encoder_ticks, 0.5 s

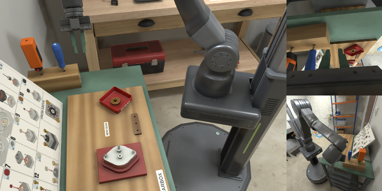R joints 0 44 65 32 87 61, 588 65 982, -23 53 -82, -92 -40 0, 20. Torso joints 435. Base. Camera 178 780 1564, 15 -67 -73, -98 -22 0
2044,2547,2783,2410,3040,2740,20,435,0,0,2048

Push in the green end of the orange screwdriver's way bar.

2033,2719,2477,2413,3152,2809,20,435,0,0,2048
